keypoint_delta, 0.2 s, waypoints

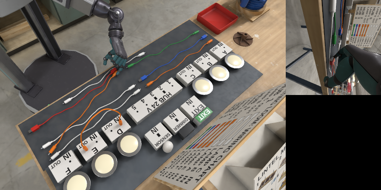R -136 755 566, -54 62 -57, 73 0 -69, 43, tips 15 5 121, 15 90 121, 6 36 87, -8 31 78, -18 32 70. Base. Camera 769, 1 87 49, 100 -1 0

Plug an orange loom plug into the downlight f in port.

R486499516504500498497500504t500501500i500499500m500500500r500500499l500500500 B500500500
